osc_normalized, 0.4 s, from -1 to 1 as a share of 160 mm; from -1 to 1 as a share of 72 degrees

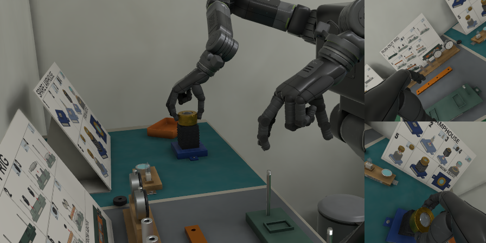R 484 -114 114, 0 0 -100, 97 -25 0, 49, tips 14 14 124, 24 78 126, 6 78 125, -10 42 56, -22 41 51. L 410 430 216, 0 0 -100, -100 0 0, 96, tips 15 12 123, 23 -106 124, 6 -106 125, -10 -40 66, -21 -39 60. Base. Camera 746 1104 471, -19 -94 -29, -98 21 -4

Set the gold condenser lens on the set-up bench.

[0.001, -0.004, 0.010, -0.001, -0.005, 0.476, 0.29, 0.000, 0.000, 0.000, 0.000, 0.000, 0.000, 0.000, 0.000, 0.000, 0.000, 0.000, 0.000, 0.000, 0.000, 0.000, 0.002, -0.001, 0.000, 0.000, 0.000, 0.000, -1.00, 0.000, 0.000, 0.000, 0.000, 0.000, 0.000, 0.000, 0.000, 0.000, 0.000, 0.000, 0.000, 0.000, 0.000, 0.000, 0.000, 0.000, 0.000]
